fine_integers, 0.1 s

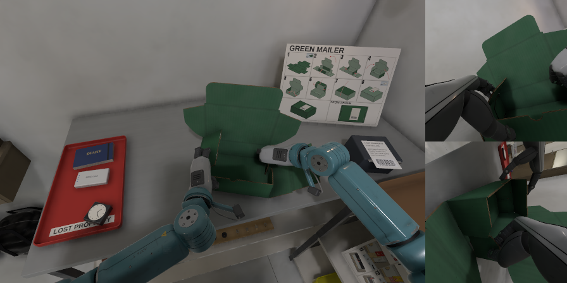R 543 -184 878, 61 -12 -78, 22 98 1, 0, tips 15 38 123, 21 50 125, 4 51 124. L 472 5 912, 61 -23 -76, -79 -29 -54, 84, tips 16 1 124, 22 -103 124, 3 -94 125. Base. Head 0 48. Camera 130 0 1410, 67 0 -74, 0 -100 0
54292,-18433,87769,2768,24593,-758,0,1514,3849,12297,2090,4973,12524,443,5079,12366,47198,490,91219,-21553,17325,-9731,8416,1557,65,12400,2212,-10253,12396,324,-9449,12516,0,0,0,21,8360

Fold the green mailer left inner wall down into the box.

54002,-18357,86854,2730,24817,-790,0,2237,6937,10699,1795,2335,11011,459,4743,12228,47495,203,91012,-21389,17454,-9565,8039,1551,0,12398,2112,-9653,12496,364,-9375,12531,-2,-1,0,26,8357
